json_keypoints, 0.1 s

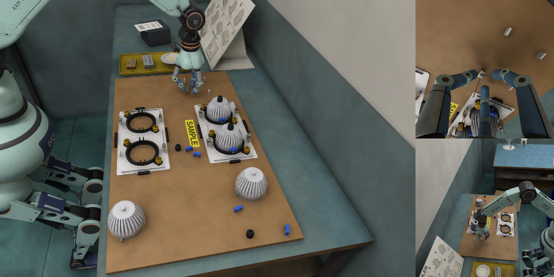R 531 69 49, -1 0 -100, 100 -2 -1, 30, tips 0 -23 146, 20 12 147, -20 12 147. Base. Camera 378 -807 637, 19 70 -69, 98 -22 4
{"arm": {"points": [532.1, 69.4, 169.1, 506.0, 69.8, 49.3, 556.4, 68.9, 48.9], "thumb": [0.0, -23.2, 146.5], "index": [20.3, 11.9, 146.9], "middle": [-19.6, 11.8, 147.0]}, "base": [0.0, 0.0, 0.000]}

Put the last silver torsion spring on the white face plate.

{"arm": {"points": [531.8, 69.1, 168.9, 505.4, 69.3, 49.2, 555.9, 68.4, 48.7], "thumb": [0.0, -23.3, 146.6], "index": [20.2, 11.8, 147.0], "middle": [-20.1, 12.2, 147.1]}, "base": [0.2, 0.0, 0.000]}
